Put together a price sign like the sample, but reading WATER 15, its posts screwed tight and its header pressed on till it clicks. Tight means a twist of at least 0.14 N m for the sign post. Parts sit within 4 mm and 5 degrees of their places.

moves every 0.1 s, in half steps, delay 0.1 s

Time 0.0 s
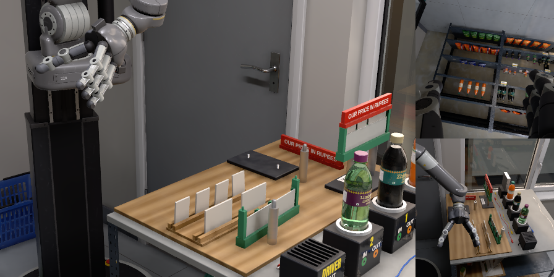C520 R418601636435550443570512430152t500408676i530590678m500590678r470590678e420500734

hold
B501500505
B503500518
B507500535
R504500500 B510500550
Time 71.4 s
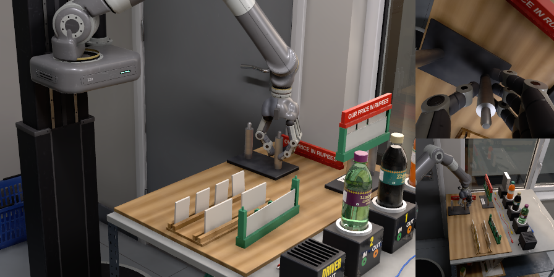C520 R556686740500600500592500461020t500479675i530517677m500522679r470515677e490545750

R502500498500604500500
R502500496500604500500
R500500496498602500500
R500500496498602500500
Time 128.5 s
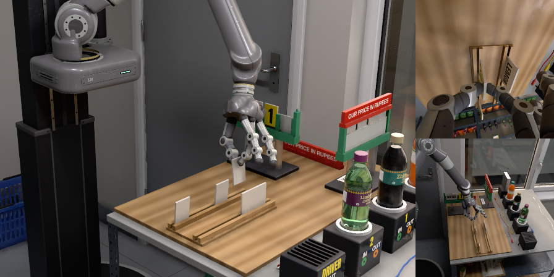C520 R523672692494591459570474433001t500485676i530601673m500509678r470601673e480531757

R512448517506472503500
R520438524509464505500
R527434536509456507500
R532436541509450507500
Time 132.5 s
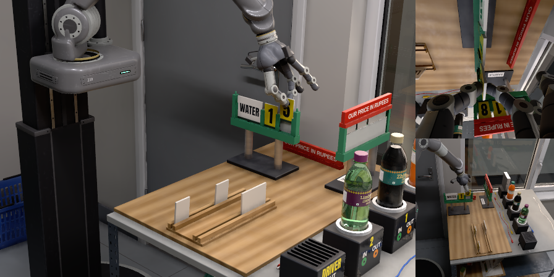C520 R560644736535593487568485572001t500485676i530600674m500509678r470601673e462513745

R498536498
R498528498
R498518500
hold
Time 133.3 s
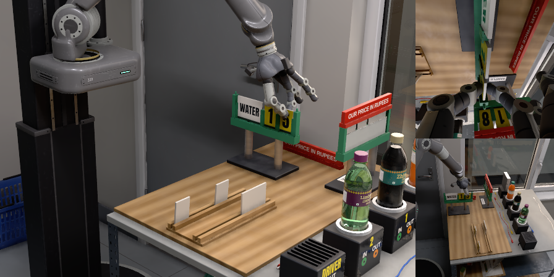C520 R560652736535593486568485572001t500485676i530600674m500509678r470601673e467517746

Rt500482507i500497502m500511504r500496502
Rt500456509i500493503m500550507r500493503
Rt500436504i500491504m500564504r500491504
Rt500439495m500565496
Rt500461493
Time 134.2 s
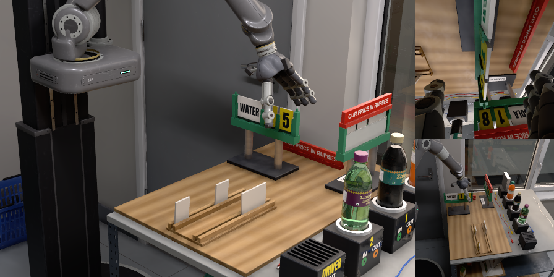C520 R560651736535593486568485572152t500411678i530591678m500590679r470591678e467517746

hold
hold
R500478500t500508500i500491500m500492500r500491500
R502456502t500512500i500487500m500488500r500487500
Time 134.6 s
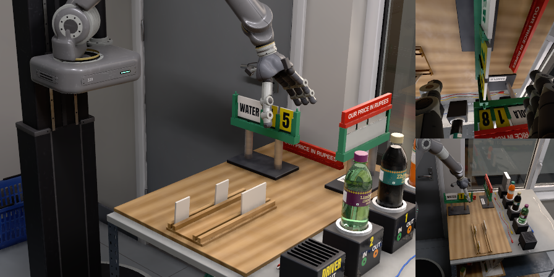C520 R560651736534593486568485572152t500408676i530591678m500590678r470591678e467517746

R507440509502500502500m500489500r500489500
R514436521503500506500t500509499i500490499m500489499r500490499
R534444541503502510500t500507500i500489500m500489500r500489500
R550458562505502512500t500507500i500488500m500489500r500489500
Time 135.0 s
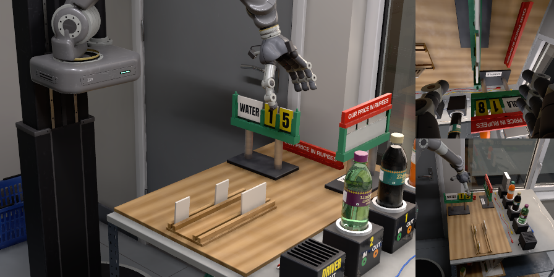C520 R563638739532594487569486571130t500421676i530575678m500574678r470575678e462513745

R559480575507502513500t500507499i500488500m500488500r500488500
R561502577505502514500t500507499i500488500m500488500r500489500
R557528573505502514500t500507499i500488500m500488500r500489500
R552550566507502513500t500508500i500488500m500488500r500488500
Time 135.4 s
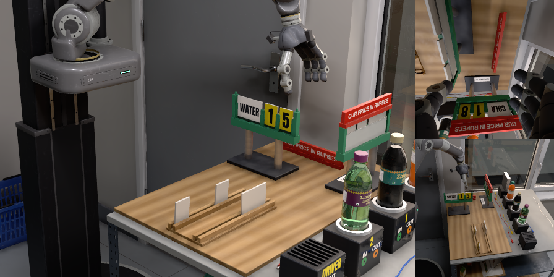C520 R575635756522597491571490570107t500429676i530560678m500560678r470561678e471521749

R543568552507502511500t500509500i500488500m500488500r500488500
R534580541505502512500t500511500i500488500m500488500r500488500
R525586532505500512500t500511500i500488500m500488500r500488500
R520588522507500511500t500511500i500488500m500488500r500488500
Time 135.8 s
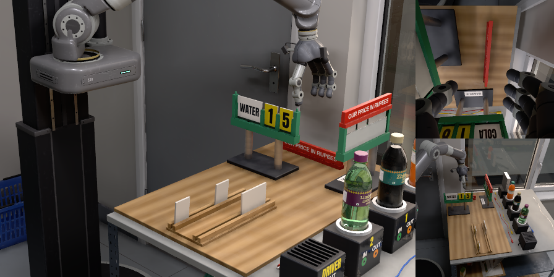C520 R584651767511599495573496568084t500439676i530546678m500546678r470547678e486539753

R513584513505502510500t500511500i500488500m500488500r500488500
R507574507505502508500t500511500i500488500m500488500r500488500
R505562506505500506500t500512500i500495500m500495500r500495500
R502552502502500504500t500512500i500495500m500495500r500494500
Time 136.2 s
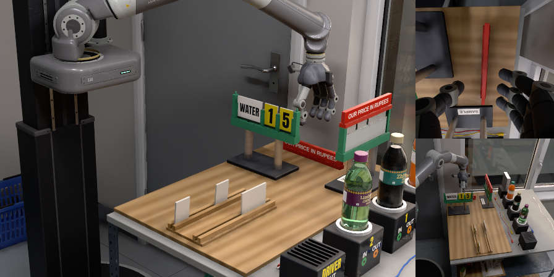C520 R586669770502600499574499567057t500451676i530532678m500532678r470533678e495557755

R502542500502502502500t500512500i500497500m500497500r500496500
R500530500502502502500t500512500
R500514500t500502500
Rt500503499i500497499m500497499r500497499
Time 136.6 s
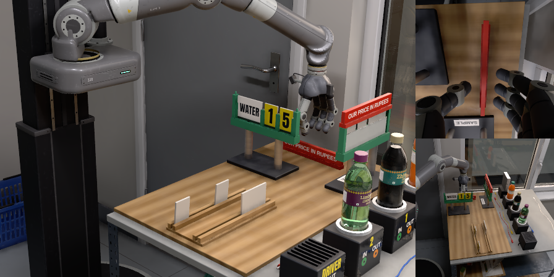C520 R587677771500600500574500567041t500464676i530529678m500529678r470528678e498566755

Rt500502500i500499500m500499500r500499500
Rt500505499i500499500m500499500r500498500
Rt500506499i500498500m500498500r500498500
Rt500501500i500501500m500501500r500501500
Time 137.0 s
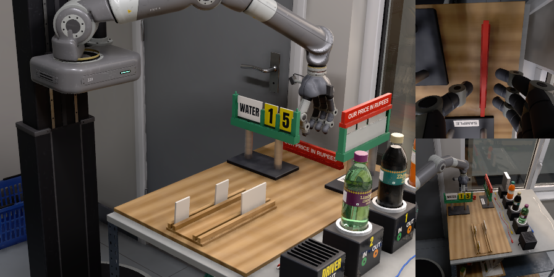C520 R587677771500600500574500567037t500467676i530527678m500527678r470527678e498567755

R500510500t500503500i500499500m500499500r500500499
R500526498500498500500t500501500i500501500m500502500r500502500
R500542498i500501500m500501500
R500552498
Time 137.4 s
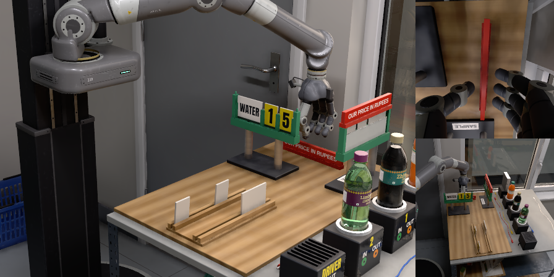C520 R587681770500600500574500567035t500469675i530527678m500527678r470527678e499569755

R498556498
R498550500
R500540500
R500530500
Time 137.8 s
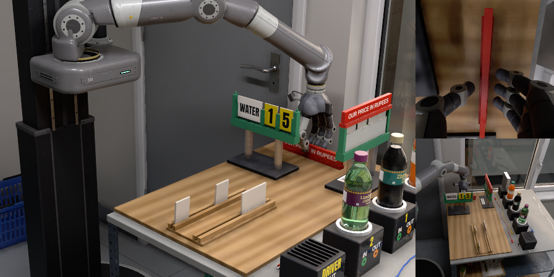C520 R587693770500600500574500567035t500469675i530528678m500528678r470528678e500577755

R500518500
hold
hold
hold
Rt500504500i500495500m500495500r500495500
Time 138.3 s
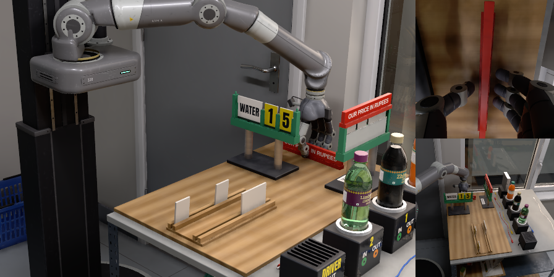C520 R587696770500600500574500567035t500469675i530528678m500528678r470528678e501580755

hold
Ri500495500m500495500
Rt500504500i500495500m500495500r500495500
Rt500504500i500495500m500495500r500496500
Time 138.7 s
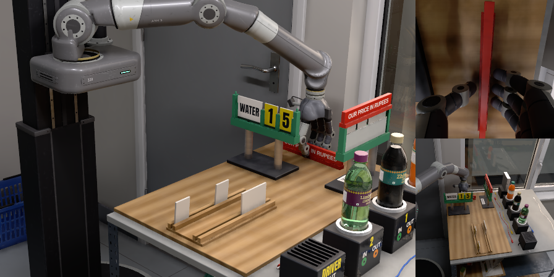C520 R587696770500600500574500567027t500473675i530523678m500523678r470523678e501580755

Ri500495500m500495500r500495500
Rt500504500i500495500m500495500r500495500
Ri500495500m500495500r500495500
Rt500504501i500495500m500495500r500495500
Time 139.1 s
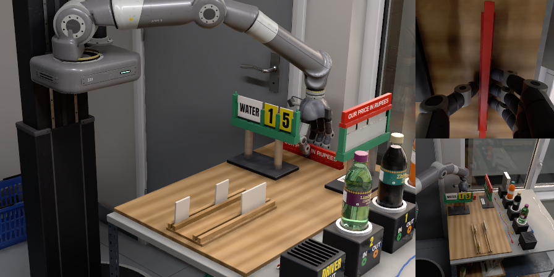C520 R587696770500600500574500567017t500477675i530517678m500517678r470518678e501580755

Rt500504501i500495500m500495500r500495500
Rt500504500i500495500m500495500r500495500
Rt500505500i500495500m500495500r500495500
Rt500503499i500499499m500499499r500499499
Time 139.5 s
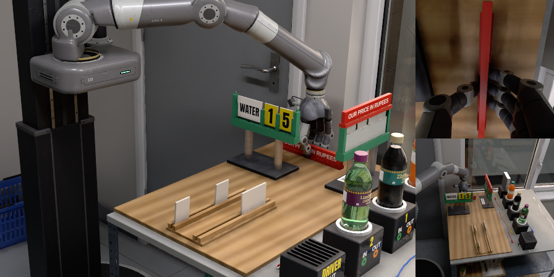C520 R587696770500600500574500567009t500480676i530513678m500513679r470513678e501580755

Rt500507497i500498498m500498498r500498498
Rt500512495i500496497m500496497r500496497
Ri500494498m500494498r500495498
R500490500m500494498r500494498
R500476500
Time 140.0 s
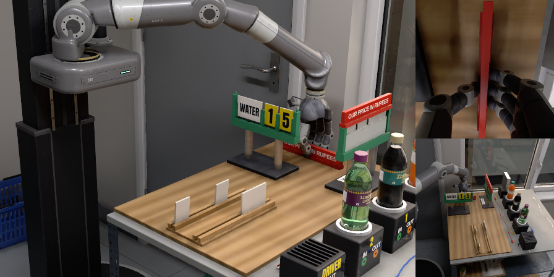C520 R587696770500600500574500567007t500482675i530512678m500513678r470513677e501580755

R500462500
R500454500
R498456500
R498462498
